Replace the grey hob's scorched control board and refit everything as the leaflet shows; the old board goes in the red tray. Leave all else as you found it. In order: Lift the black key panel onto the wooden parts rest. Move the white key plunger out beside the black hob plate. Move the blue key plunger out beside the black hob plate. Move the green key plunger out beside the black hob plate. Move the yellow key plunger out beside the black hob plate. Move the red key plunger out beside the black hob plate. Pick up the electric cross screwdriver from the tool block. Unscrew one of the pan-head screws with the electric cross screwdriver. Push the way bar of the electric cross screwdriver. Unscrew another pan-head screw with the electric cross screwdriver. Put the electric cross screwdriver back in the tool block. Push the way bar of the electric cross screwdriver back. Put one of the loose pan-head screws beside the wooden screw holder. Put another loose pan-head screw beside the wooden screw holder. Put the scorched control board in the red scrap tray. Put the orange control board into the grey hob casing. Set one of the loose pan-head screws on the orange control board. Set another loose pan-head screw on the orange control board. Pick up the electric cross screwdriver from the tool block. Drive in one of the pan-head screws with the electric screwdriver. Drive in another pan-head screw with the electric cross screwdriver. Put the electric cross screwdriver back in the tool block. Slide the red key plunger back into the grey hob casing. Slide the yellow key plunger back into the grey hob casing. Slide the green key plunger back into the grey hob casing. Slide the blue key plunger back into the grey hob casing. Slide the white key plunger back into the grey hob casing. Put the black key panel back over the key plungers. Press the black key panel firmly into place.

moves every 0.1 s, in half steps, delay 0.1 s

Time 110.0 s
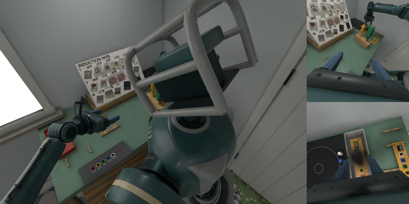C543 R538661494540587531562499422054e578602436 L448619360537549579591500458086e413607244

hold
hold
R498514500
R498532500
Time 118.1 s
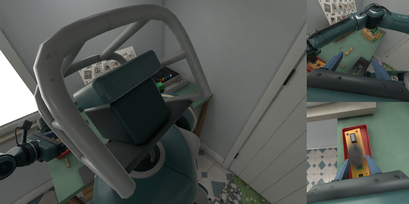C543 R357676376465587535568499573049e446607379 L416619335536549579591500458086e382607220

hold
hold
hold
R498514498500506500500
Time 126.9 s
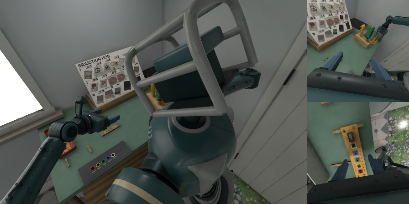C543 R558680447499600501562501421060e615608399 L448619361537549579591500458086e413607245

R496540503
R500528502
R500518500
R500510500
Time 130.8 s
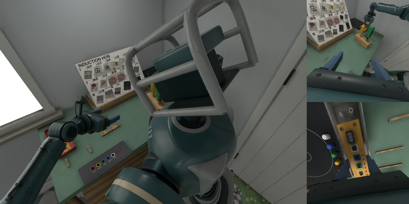C543 R529667487500600501561500421049e582603434 L448619361537549579591500458086e413607245

R531522525
R539532533500500498500
R539538535
R527538523502498500500
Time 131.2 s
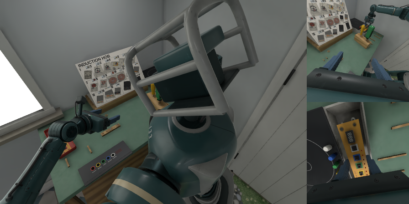C543 R535672492501600500561500421049e581603434 L448619361537549579591500458086e413607245

R510534508
R500528502
R500522500
R502514502
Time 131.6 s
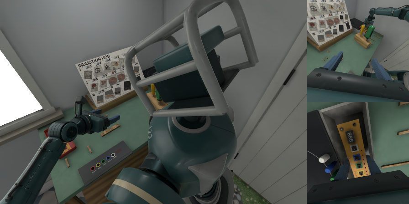C543 R537679494500600501562500421049e580603435 L448619361537549579591500458086e413607245

hold
hold
R502504502500500498510
R502504502500500498506
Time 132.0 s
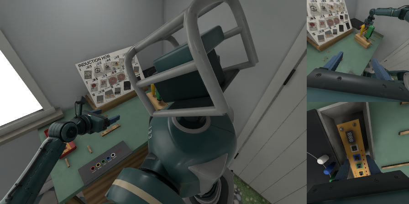C543 R537680494500600501562501421050e579604435 L448619361537549579591500458086e413607245

R500500500
R500482498
R500462500
R496438499
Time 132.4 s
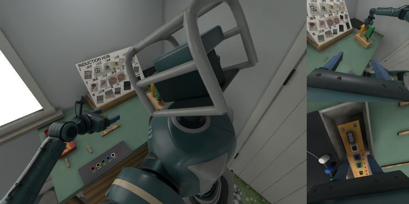C543 R538678494501600501561500421055e580603435 L448619361537549579591500458086e413607245

R486422492500498500500
R459430477500492500500
R430448465498488500500
R410462458498484500500
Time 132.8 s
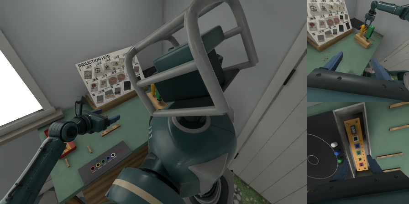C543 R531663491500600501564501424055e581603434 L448619361537549579591500458086e413607245

R406470455500482500500
R406476455500480500500
R404478455498480500500
R402482456498478500500e443484519 Le498500500
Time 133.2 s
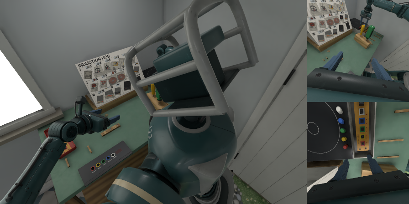C543 R511656482500600501575500433055e574601437 L448619361537549579591500458086e413607245

R404486455500476500500
R403490453500474500500
R407500449498472500500
R408510446498470500500
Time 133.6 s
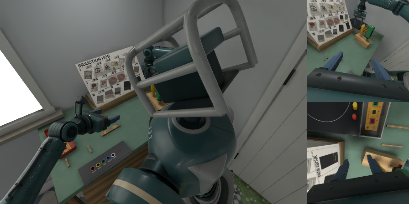C543 R490654471501600501586500448055e561598441 L448619361537550579591500458086e413607245

R413516441500470502500
R420524434500472502500
R427530427500472500500
R432534421498474500500e443502499
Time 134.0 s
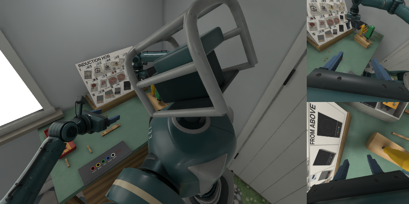C543 R471658458500600501595500469055e547598443 L448619361537550579591500458086e413607245

R439536418498478500500e444500496
R445536417500480502500
R447536415500482502500
R448534412498484500500
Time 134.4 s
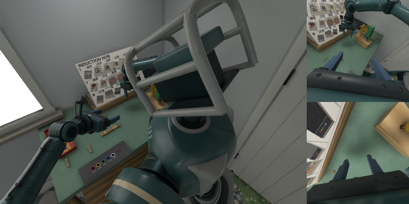C543 R458666439500600501599500485055e534599442 L448619361537550579591500458086e413607245

R452532409498484500500
R454532409500486500500e438510483
R456532409500486500500e435508478
R456530409500488500500
